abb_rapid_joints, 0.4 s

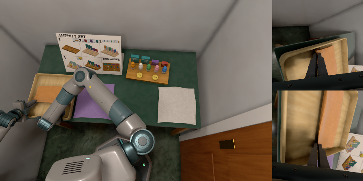R joints 91 -8 -112 101 -117 101 55, 562 66 32, 54 -35 -77, 64 -43 64, 4. L joints 67 57 -79 110 -121 48 115, 684 251 33, 54 -35 -77, 64 -42 64, 4. Torso joints 629. Base. Camera 53 -192 1161, 29 -17 -94, -50 -86 0
T_ROB_R: MoveAbsJ [90.8,-7.9,-111.7,100.6,-117.1,101.0,55.0], vmax, fine, tool0;
T_ROB_R: g_MoveTo 4.0;
T_ROB_L: MoveAbsJ [66.9,57.4,-79.5,109.8,-120.9,48.4,115.0], vmax, fine, tool0;
T_ROB_L: g_MoveTo 4.0;
Set_torso [628.7];
Set_base [0.0,0.0,0.0];

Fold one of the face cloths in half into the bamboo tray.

T_ROB_R: MoveAbsJ [90.8,-8.0,-111.7,100.5,-117.1,101.1,55.1], vmax, fine, tool0;
T_ROB_R: g_MoveTo 4.1;
T_ROB_L: MoveAbsJ [66.7,57.6,-79.4,109.8,-121.0,48.2,115.0], vmax, fine, tool0;
T_ROB_L: g_MoveTo 3.8;
